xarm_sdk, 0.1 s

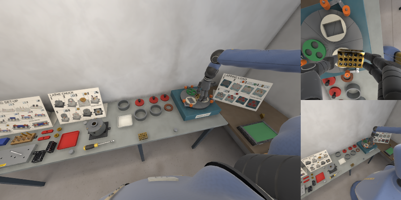R 684 -595 213, 1 1 -100, -95 30 0, 70, tips 0 -47 177, 15 45 178, -15 45 178. Base. Head -12 46. Camera 135 -28 849, 68 -14 -72, -21 -98 -1
arm.set_servo_cartesian([683.6, -594.6, 213.0, -179.7, 0.5, -107.6])
arm.set_gripper_position(391)
arm.move_thumb(0.0, -47.4, 176.5)
arm.move_index(15.2, 45.2, 177.8)
arm.move_middle(-15.2, 45.1, 178.1)
base.move(0.0, 0.0, 0.0)
head.move(-12.1, 46.0)

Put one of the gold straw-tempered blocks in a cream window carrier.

arm.set_servo_cartesian([703.2, -643.5, 210.3, -179.3, -0.1, -100.6])
arm.set_gripper_position(308)
arm.move_thumb(0.0, -21.8, 171.5)
arm.move_index(15.2, 25.4, 174.7)
arm.move_middle(-15.2, 25.2, 175.0)
head.move(-11.9, 46.1)
